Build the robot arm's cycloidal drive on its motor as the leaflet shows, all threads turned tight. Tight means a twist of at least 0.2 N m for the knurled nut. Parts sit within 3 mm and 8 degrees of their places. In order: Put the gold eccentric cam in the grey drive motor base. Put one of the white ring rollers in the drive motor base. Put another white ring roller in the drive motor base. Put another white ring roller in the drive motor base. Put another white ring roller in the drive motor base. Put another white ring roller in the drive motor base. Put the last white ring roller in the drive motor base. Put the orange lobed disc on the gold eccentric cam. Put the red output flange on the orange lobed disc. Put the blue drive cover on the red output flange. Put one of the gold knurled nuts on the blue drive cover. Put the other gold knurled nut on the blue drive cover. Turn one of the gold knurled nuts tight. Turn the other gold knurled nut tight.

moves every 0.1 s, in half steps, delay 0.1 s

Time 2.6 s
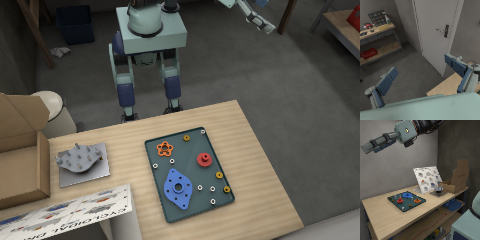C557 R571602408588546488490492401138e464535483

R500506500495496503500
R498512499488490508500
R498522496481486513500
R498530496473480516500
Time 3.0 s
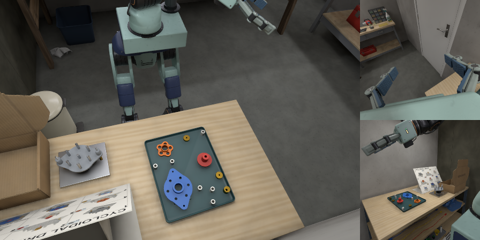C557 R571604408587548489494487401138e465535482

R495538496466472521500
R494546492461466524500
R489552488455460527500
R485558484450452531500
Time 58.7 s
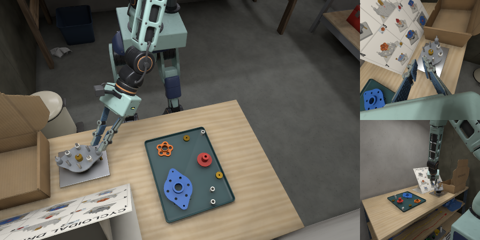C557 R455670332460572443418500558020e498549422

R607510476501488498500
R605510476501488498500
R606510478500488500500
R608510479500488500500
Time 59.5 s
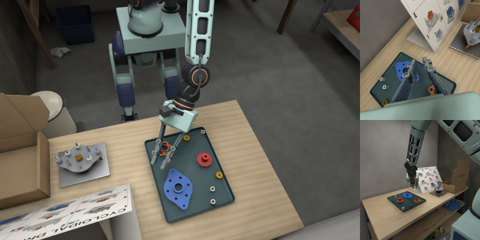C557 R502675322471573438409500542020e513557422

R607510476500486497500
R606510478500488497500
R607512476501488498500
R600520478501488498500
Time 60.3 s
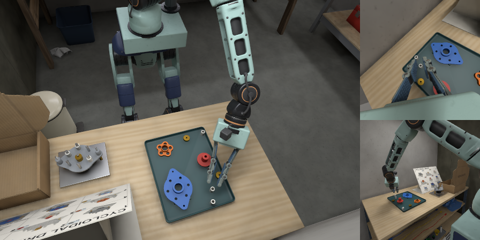C557 R543683313482575436404500527020e523571413

hold
hold
hold
hold
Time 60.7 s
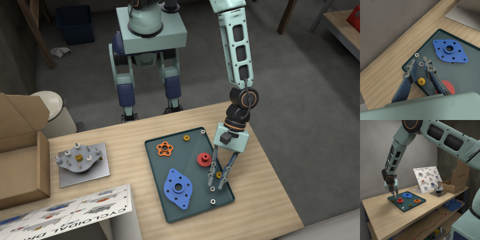C557 R544687313483574435404501526020e525573413

R498518493
R495536488
R496540489
R501530496
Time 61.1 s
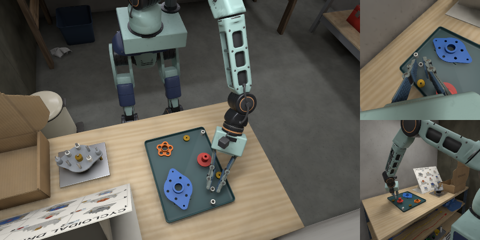C557 R543692311483574436404501527020e526576411

R502520501
R500512500
hold
R500500500
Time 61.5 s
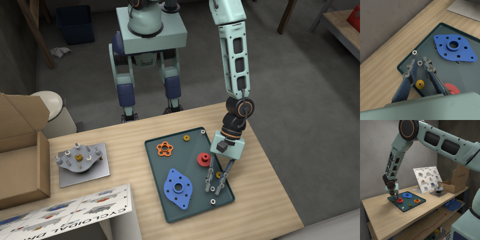C557 R543696311483574435404501526020e528580410

hold
hold
R500500500500500500480
hold
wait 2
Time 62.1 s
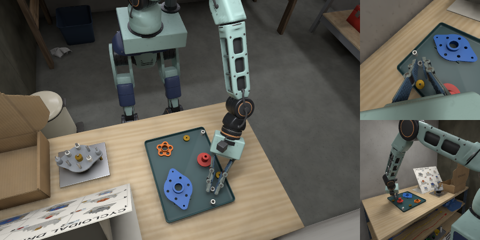C557 R544696311483574435404501526014e528580410

hold
hold
R483478501500504500500
R463458503500508500500
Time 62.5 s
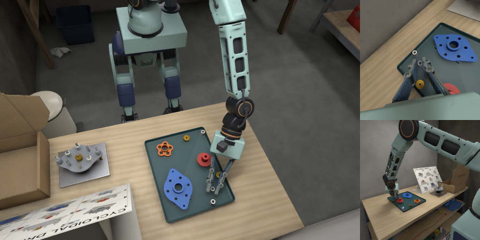C557 R544696311483574435404501526014e528580410

R435458505500514500500
R413472507500522500500
R400478506500524500500
R398480508502524501500
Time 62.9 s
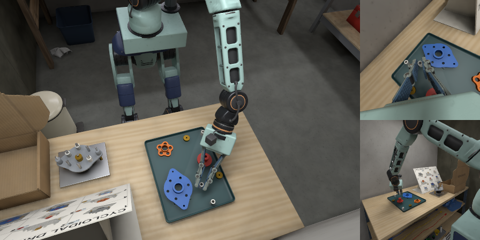C557 R531688312477574437407501536014e523572412

R400480509502524501500
R398478508502524501500
R399478511500524500500
R400480509500524500500
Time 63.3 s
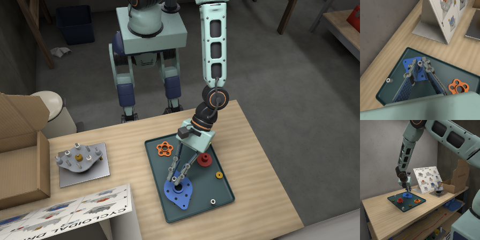C557 R508684314466574443415501552014e516567412

R398478508499524502500
R400480509502524501500
R401478507502522501500
R398478508502524501500
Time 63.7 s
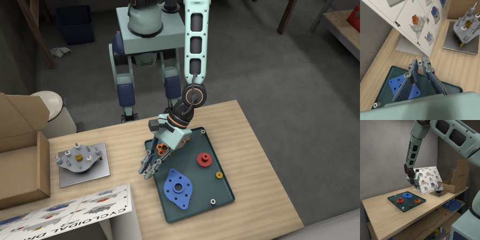C557 R486679316456574449425501566014e508562411

R398478508500524500500
R401480507500524500500
R400480509499524502500
R403478509499522502500
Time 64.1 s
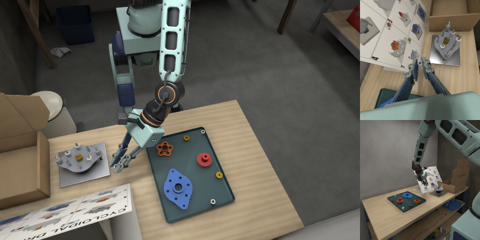C557 R464674318448575458438501579014e500560409

R400478509500522500500
R400478509500524500500
R401480507500524500500
R413486507502520501500
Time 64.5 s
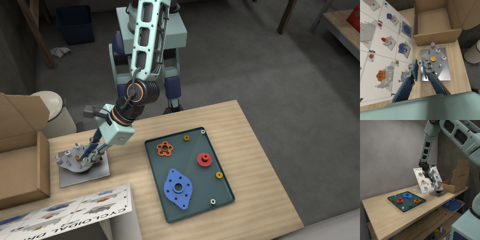C557 R442669320441574468453501588014e491558407

R438506505500514503500
R469526502499508502500
R490520499
R497508500
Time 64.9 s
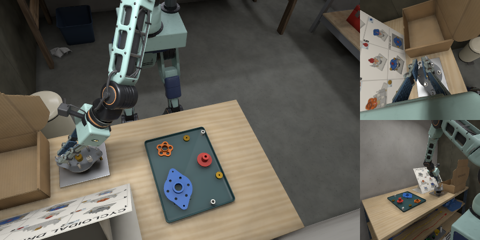C557 R428670321438574475463501593014e486561403

hold
hold
R502506501
R502512501
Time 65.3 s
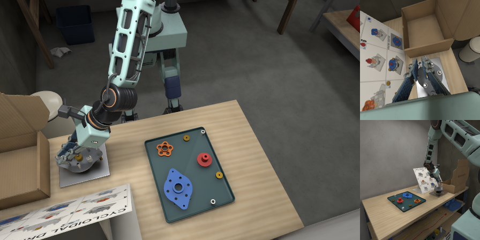C557 R428671321437574475463501593014e486562403

R500516500
R500518500
R500532500
R500546500
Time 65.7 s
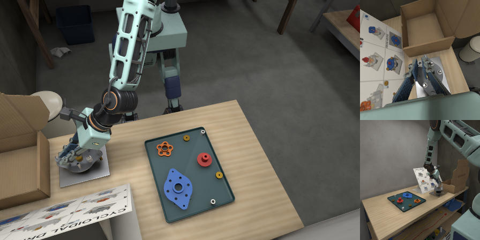C557 R428675321438574475464501593014e487563401

R498540499
R498520499
hold
hold
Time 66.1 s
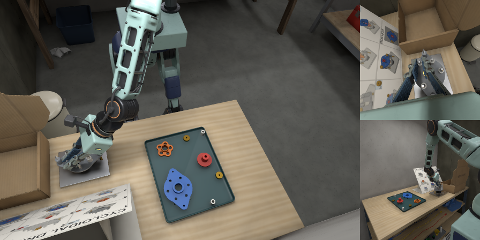C557 R428682321437574475463501593014e489568398

R500502500501500498510
R500502500500500500506
R498500499500500500500
R500500500
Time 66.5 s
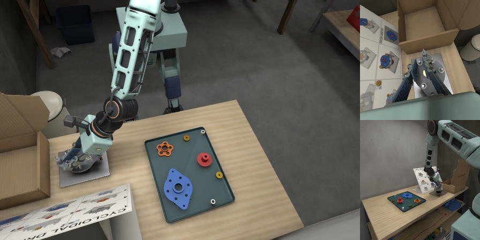C557 R428682321438574475463501593024e489568398

hold
hold
hold
R503468500
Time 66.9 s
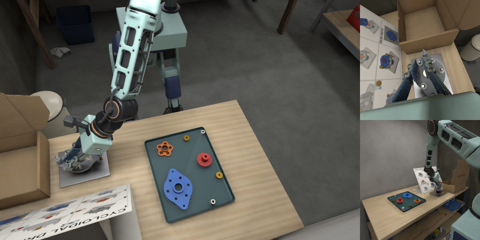C557 R428682321438574475463501593020e488568398

R513440498500498500500
R545446494500490500500
R579470488500482500500
R601490484499478502500e546490523
